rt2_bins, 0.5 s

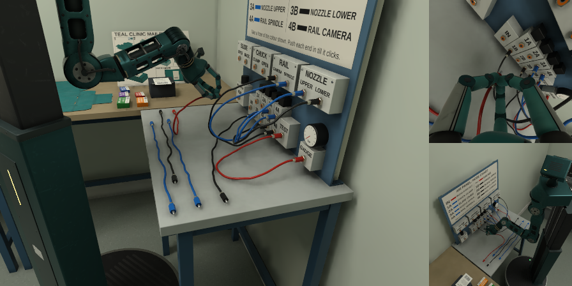R 443 -150 145, 54 -44 -71, -43 -88 22, 0, tips 0 -11 150, 0 0 145, -10 6 151. Base. Camera -360 -697 444, 73 50 -46, 57 -82 2

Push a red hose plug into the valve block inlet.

0 190 105 88 122 118 142 198 128 128 128 128 128 128 128 128 128 128 128 128
